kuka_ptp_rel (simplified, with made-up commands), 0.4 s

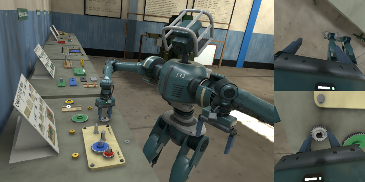R joints 75 68 -89 125 -102 83 -29, 356 -269 29, 0 0 -100, 100 -6 0, 52. L joints 148 95 -122 132 -75 112 -139, 272 373 208, -1 0 -100, 0 -100 0, 110. Torso joints 400. Base. Camera 908 662 607, -61 -72 -34, -78 61 10

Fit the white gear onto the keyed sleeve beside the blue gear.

R: PTP_REL {A1 -0.48, A2 -0.16, A3 -0.30, A4 -0.32, A5 -0.53, A6 -0.50, A7 -0.08}
R: GRIP(21.5)
